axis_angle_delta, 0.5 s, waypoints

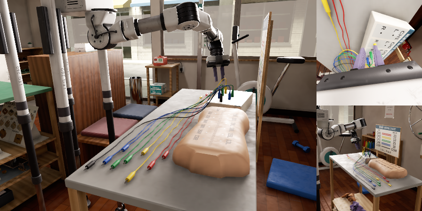R 692 336 903, 20 -38 -91, 94 35 6, 22. Base. Camera 847 -860 1130, -37 88 -30, 92 38 -3

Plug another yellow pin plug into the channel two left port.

position: -6.5 -0.6 -1.2; rotation: 0.95 0.23 -0.20 40.0
base: 0.0 0.0 0.0
